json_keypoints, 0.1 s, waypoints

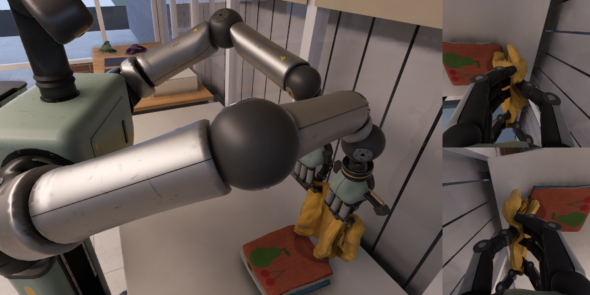R 681 -20 247, 19 15 -97, -91 -36 -23, 3, tips 0 -5 143, 23 6 144, 0 16 147, -23 6 145. L 637 90 248, 23 2 -97, 89 40 22, 5, tips 0 8 143, 23 -8 145, 0 -15 147, -23 -9 145. Base. Camera 358 -500 754, 1 83 -55, 100 -1 1
{"right": {"points": [658.7, -38.6, 363.8, 691.6, -16.1, 250.0, 670.6, -24.4, 244.7], "thumb": [0.0, -5.1, 142.5], "index": [23.0, 5.9, 144.1], "middle": [0.0, 15.8, 147.3], "ring": [-23.0, 5.9, 144.5]}, "left": {"points": [609.6, 87.4, 364.3, 648.1, 95.4, 250.3, 626.0, 85.3, 244.8], "thumb": [0.0, 7.5, 143.0], "index": [23.0, -8.5, 145.0], "middle": [0.0, -15.1, 146.9], "ring": [-23.0, -8.8, 145.3]}, "base": [0.0, 0.0, 0.000]}

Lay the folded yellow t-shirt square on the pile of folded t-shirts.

{"right": {"points": [656.1, -41.1, 348.6, 684.8, -20.2, 233.5, 666.6, -27.3, 229.4], "thumb": [0.0, 3.6, 138.3], "index": [23.0, 4.7, 143.5], "middle": [0.0, 4.1, 143.1], "ring": [-23.0, 4.5, 143.8]}, "left": {"points": [606.8, 86.1, 349.0, 641.0, 91.6, 233.7, 623.2, 83.5, 229.7], "thumb": [0.0, -1.5, 138.2], "index": [23.0, -5.0, 143.5], "middle": [0.0, -5.8, 144.1], "ring": [-23.0, -5.0, 143.9]}, "base": [-0.1, 0.2, 0.000]}
